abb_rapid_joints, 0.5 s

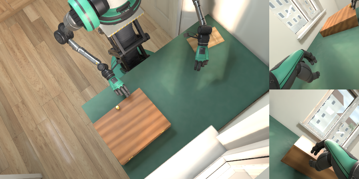R joints -37 28 0 125 -46 -14 69, 400 -256 892, 65 2 -76, 76 4 65, 22, tips 15 28 125, 24 65 126, 6 65 126, -10 40 66, -21 39 59. L joints 28 52 -37 97 76 -39 -27, 526 196 904, 19 -17 -97, -69 68 -25, 30, tips 15 -24 125, 24 -69 125, 6 -69 125, -10 -40 66, -21 -39 60. Torso joints 336. Base. Camera 882 -348 2203, -34 11 -93, 58 81 -12
T_ROB_R: MoveAbsJ [-36.8,27.8,-0.3,125.2,-46.4,-14.5,69.3], vmax, fine, tool0;
T_ROB_R: g_MoveTo 22.0;
T_ROB_R: Set_thumb [15.1,28.1,124.6];
T_ROB_R: Set_index [23.8,64.8,125.7];
T_ROB_R: Set_middle [6.3,65.3,125.6];
T_ROB_R: Set_ring [-9.8,40.0,65.8];
T_ROB_R: Set_little [-21.5,39.1,59.5];
T_ROB_L: MoveAbsJ [27.5,52.0,-37.4,96.6,75.7,-39.3,-26.8], vmax, fine, tool0;
T_ROB_L: g_MoveTo 30.2;
T_ROB_L: Set_thumb [15.0,-23.9,124.7];
T_ROB_L: Set_index [23.6,-69.1,125.3];
T_ROB_L: Set_middle [6.3,-69.2,125.2];
T_ROB_L: Set_ring [-9.8,-40.1,65.8];
T_ROB_L: Set_little [-21.5,-38.9,59.7];
Set_torso [336.5];
Set_base [0.0,0.0,0.0];

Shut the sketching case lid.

T_ROB_R: MoveAbsJ [-39.3,30.3,0.3,128.5,-44.2,-16.9,69.0], vmax, fine, tool0;
T_ROB_R: g_MoveTo 32.1;
T_ROB_R: Set_thumb [14.9,21.5,124.7];
T_ROB_R: Set_index [23.8,70.6,125.7];
T_ROB_R: Set_middle [6.3,71.2,125.6];
T_ROB_R: Set_ring [-9.9,40.1,65.9];
T_ROB_R: Set_little [-21.1,39.1,59.3];
T_ROB_L: MoveAbsJ [27.4,53.1,-36.9,98.5,75.3,-39.9,-25.1], vmax, fine, tool0;
T_ROB_L: g_MoveTo 40.6;
T_ROB_L: Set_thumb [14.9,-17.2,124.7];
T_ROB_L: Set_index [23.6,-75.0,125.3];
T_ROB_L: Set_middle [6.3,-75.2,125.2];
T_ROB_L: Set_ring [-9.8,-40.0,65.6];
T_ROB_L: Set_little [-20.9,-39.0,59.1];
Set_base [0.2,0.0,0.0];
